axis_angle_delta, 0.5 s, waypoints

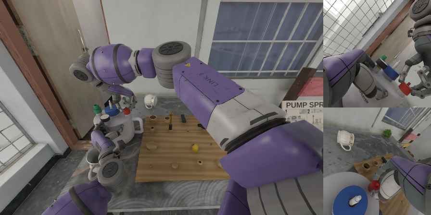R 605 -287 172, 0 0 -100, -29 -96 0, 24, tips 15 27 124, 24 65 125, 7 66 125, -10 42 56. L 593 -202 132, 60 -79 -12, -79 -57 -21, 41, tips 18 -8 124, 15 -86 125, 6 -44 74, -10 -40 66. Base. Head -48 31. Camera 182 -67 443, 58 -64 -51, -74 -67 0

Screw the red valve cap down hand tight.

right position: 0.0 0.0 0.0; rotation: 0.05 -0.23 0.97 0.4; gripper: 2.7; thumb: 0.0 -0.2 0.0; index: 0.0 0.1 0.0; middle: 0.0 0.2 0.0; ring: 0.0 -0.1 0.0
left position: 0.1 0.1 -0.3; rotation: -0.17 0.91 0.38 0.6; gripper: 3.8; thumb: 0.1 -0.2 0.0; index: -0.2 0.3 0.1; middle: 0.0 0.0 0.0; ring: 0.0 0.0 0.0
base: 0.0 0.0 0.0
head: 0.1 0.0
